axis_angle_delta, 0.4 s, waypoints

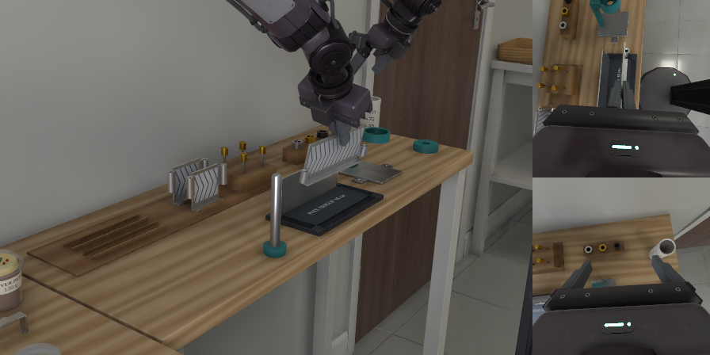R 442 -310 188, 58 -3 -82, -5 -100 0, 110. L 299 7 147, 15 -55 -82, -98 0 -18, 3. Base. Camera -309 1037 503, 56 -75 -34, -80 -60 2

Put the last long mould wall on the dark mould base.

right position: 0.0 0.0 0.0
left position: -1.9 -2.8 -5.2; rotation: 0.09 -0.88 -0.46 1.0; gripper: 0.0
base: 0.0 0.0 0.0
